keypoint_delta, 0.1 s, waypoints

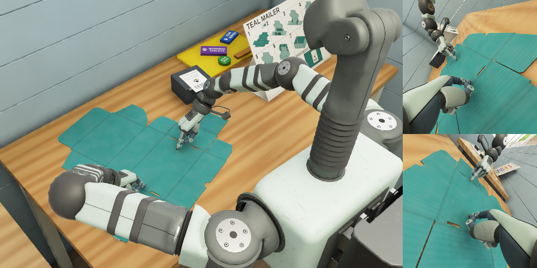R -39 1000 986, 0 100 -2, -87 -1 -49, 0, tips 28 65 79, 23 90 104, 5 34 54, -9 32 49. L -212 1000 756, 0 100 1, -51 1 -86, 0, tips 28 -66 80, 24 -90 104, 4 -34 54, -9 -31 49. Base. Camera 1010, 0 70 71, 100 0 0

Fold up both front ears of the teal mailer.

R501508498504499500503499501t500501500i501502498m500500501r500500501 L500506500500499496500499496t500499500i500497498m500500500r500500501 B500500500
